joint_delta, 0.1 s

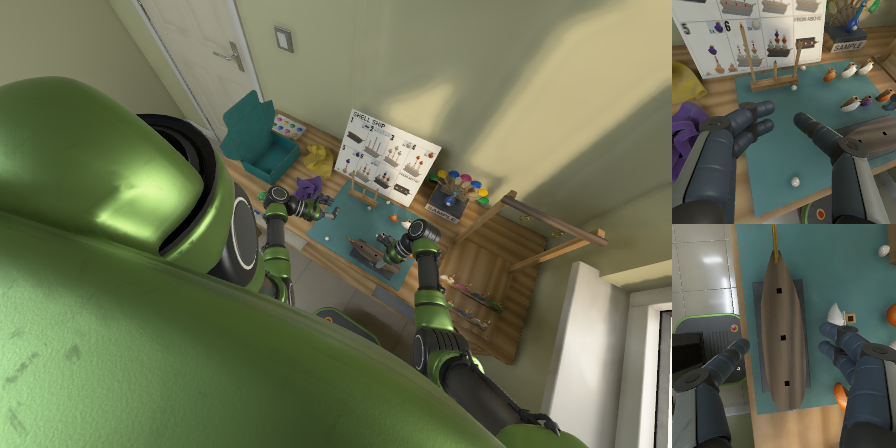R joints -25 13 69 34 -106 18, 438 67 885, 8 42 -90, 100 -1 9, 77, tips 0 -47 146, 12 46 147, -12 46 147. L joints 41 -7 91 62 -102 12, 481 310 960, 77 -28 -58, -34 -94 0, 21, tips 0 19 145, 12 -18 147, -12 -18 147. Torso joints 795. Base. Camera 85 35 1780, 37 24 -90, 55 -84 0

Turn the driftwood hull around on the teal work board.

R497517436495541475491t500506500i500495500m500495500 L500500500500500500501t500500500i500500500m500500500 B500500500
